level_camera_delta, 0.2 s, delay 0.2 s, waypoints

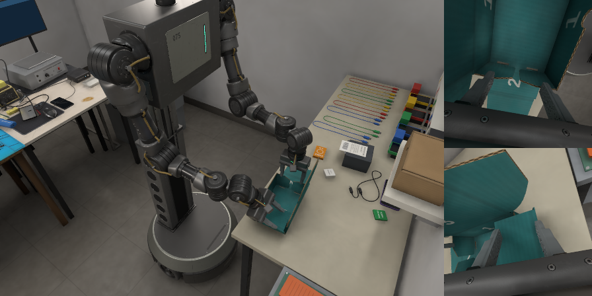R 178 903 607, 66 75 -5, -48 37 -79, 55. L 269 913 811, 1 100 -1, -85 1 53, 76. Base. Camera 997, -2 68 74, 100 2 0

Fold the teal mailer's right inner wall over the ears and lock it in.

R510535515473500518499 L498513503500500500501 B500500500
